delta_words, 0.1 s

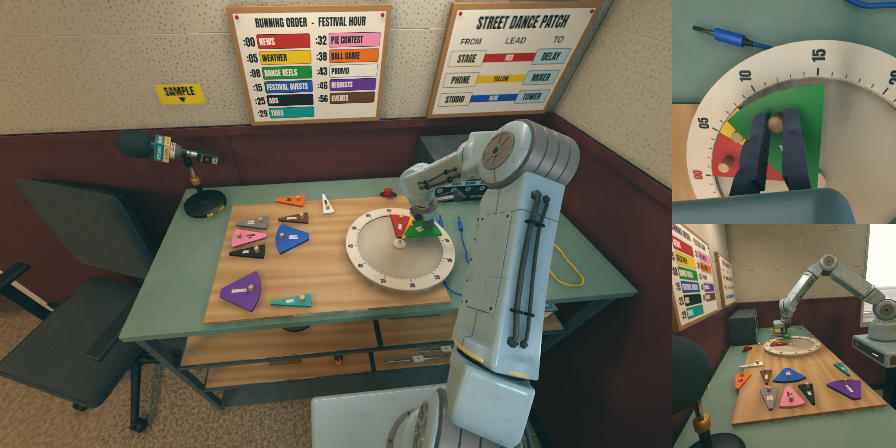R 293 614 620, 40 91 11, 28 0 -96, 12. Camera 702, 0 71 71, 100 0 0

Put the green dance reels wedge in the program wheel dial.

R right 3 down 12 away 1 cw 1 close 12
